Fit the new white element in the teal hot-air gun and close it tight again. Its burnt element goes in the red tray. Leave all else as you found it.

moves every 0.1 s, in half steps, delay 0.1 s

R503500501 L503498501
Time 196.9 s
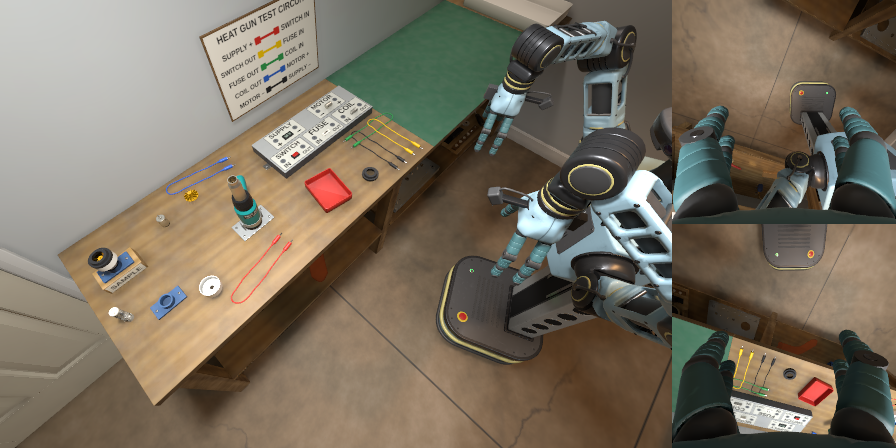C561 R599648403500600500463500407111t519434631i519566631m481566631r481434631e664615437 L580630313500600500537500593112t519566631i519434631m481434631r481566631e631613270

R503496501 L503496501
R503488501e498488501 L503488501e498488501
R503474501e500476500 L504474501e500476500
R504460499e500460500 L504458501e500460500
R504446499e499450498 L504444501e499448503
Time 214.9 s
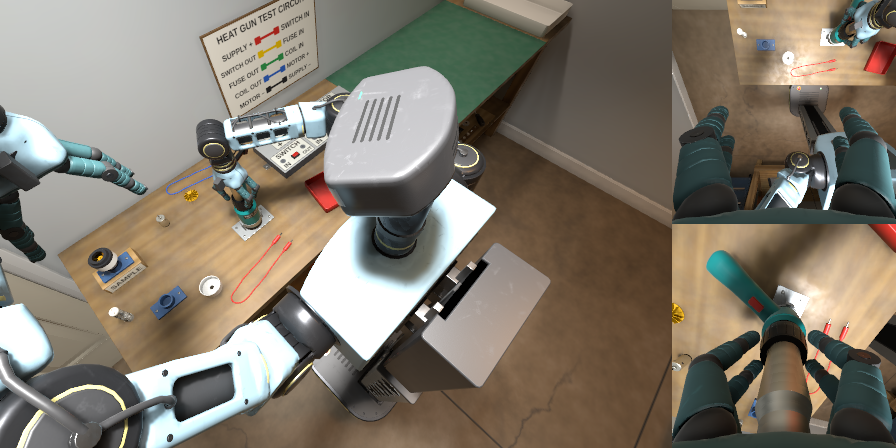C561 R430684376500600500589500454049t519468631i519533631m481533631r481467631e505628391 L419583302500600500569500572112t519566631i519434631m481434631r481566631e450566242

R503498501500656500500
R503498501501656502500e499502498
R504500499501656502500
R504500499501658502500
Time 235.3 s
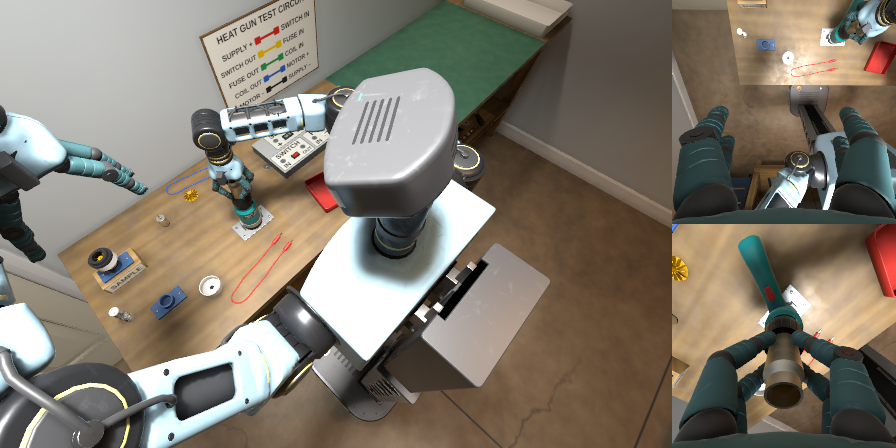C561 R430677376500600500600500498014t519485631i519515631m481516630r481484631e505624391 L419583302500600500569500572112t519566631i519434631m481434631r481566631e450566242

Rt500503499i500493498m500493498r500507498
Rt500506496i500486494m500486494r500514494
R504498501t500507496i500483493m500484493r500516493
R504486501i500486494m500487494
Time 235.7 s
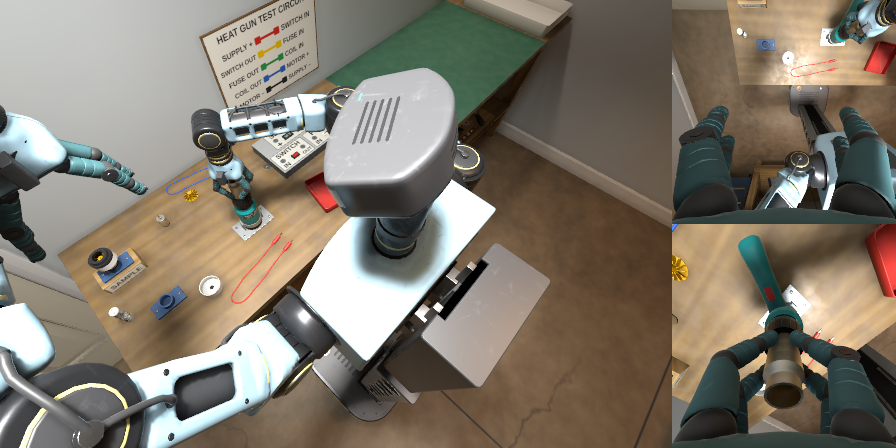C561 R430677376500600500600500498009t519487630i519513630m481513630r481487630e505624391 L419583302500600500569500572112t519566631i519434631m481434631r481566631e450566242

R504472501t499507497
R503454501i500487494m500488495
R503440501r500514494
R504424499t499508497i500486493m500486494r500515493
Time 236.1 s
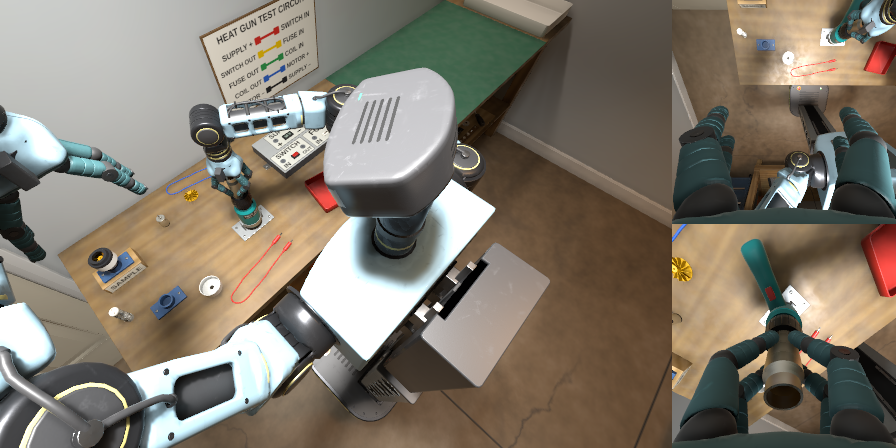C561 R430673376500600500600500498008t519488630i519512630m481512630r481487630e505622391 L419583302500600500569500572112t519566631i519434631m481434631r481566631e450566242

R504412499t500510496i500484492m500484493r500517492
R504404499i500482491m500483492r500519491
R507402502
R522408515500506500500
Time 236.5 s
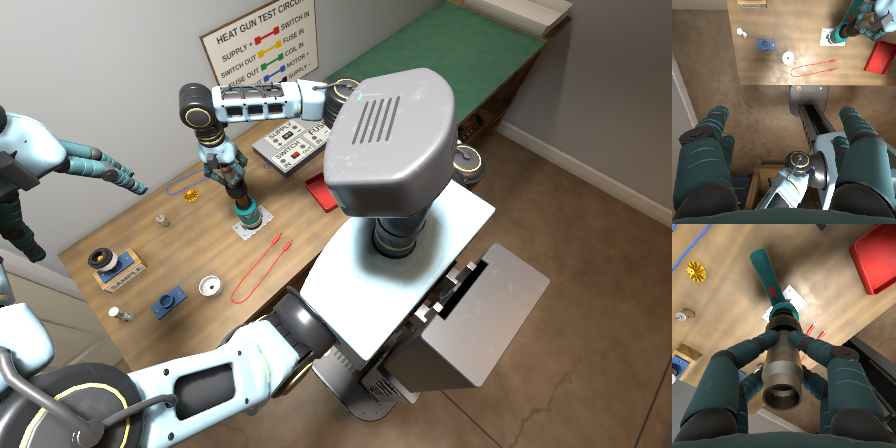C561 R430660376500600500600500498007t520488629i519511630m481511629r481487630e505617390 L419583302500600500569500572112t519566631i519434631m481434631r481566631e450566242

R542420536500516500500
R571444562500526500500e558474562
R593468582500534500500
R610486595500540500500
